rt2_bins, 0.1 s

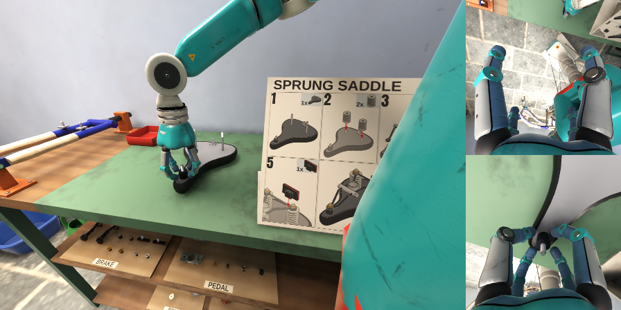R 445 -229 56, 0 1 -100, -97 -22 -1, 35, tips 0 -24 123, 24 0 123, 0 24 123, -24 0 123. L 419 -9 525, 0 0 -100, 0 -100 0, 126, tips 0 73 123, 73 0 123, 0 -73 123, -73 0 123. Base. Head -49 29. Camera 136 -68 277, 58 -66 -48, -75 -66 0

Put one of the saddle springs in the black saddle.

0 128 128 130 128 128 128 182 128 128 128 128 128 128 128 128 128 128 128 128 128 128 128 128 128 128 0 128 128 128 128 128 128 128 128 128 128 128 128 128 128 128 128 128
